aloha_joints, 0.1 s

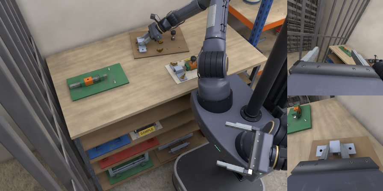R joints -45 -48 -122 92 33 35 64, 172 -699 40, 78 -23 -57, -28 -96 0, 32. L joints 35 -29 -9 149 72 76 65, 285 163 312, 69 -72 -7, -68 -68 29, 110. Torso joints 525. Base. Camera 635 415 1003, -24 -59 -77, -90 42 -4
[0.615, -0.500, -0.160, 2.602, 1.252, 1.326, 1.129, 1.00, -0.787, -0.831, -2.130, 1.604, 0.579, 0.604, 1.121, 0.29, 0.525, 0.000, 0.000, 0.000]

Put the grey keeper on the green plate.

[0.615, -0.499, -0.161, 2.601, 1.252, 1.326, 1.128, 1.00, -0.779, -0.806, -2.118, 1.618, 0.588, 0.604, 1.133, 0.00, 0.525, 0.000, 0.000, 0.000]
